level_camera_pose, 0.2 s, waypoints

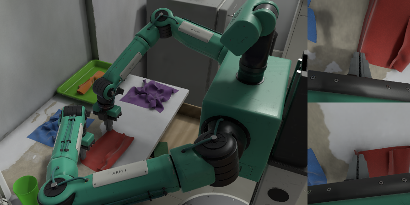R -186 917 979, 1 100 0, 91 -1 -41, 2. L -273 916 817, 0 100 0, 91 0 -41, 2. Base. Camera 1692, 0 62 78, 100 -1 0
R453729495501600500591499459002 L432729454500600500591500459002 B500500500

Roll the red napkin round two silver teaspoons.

R455726494501600500591499459003 L433725454500600500591500459003
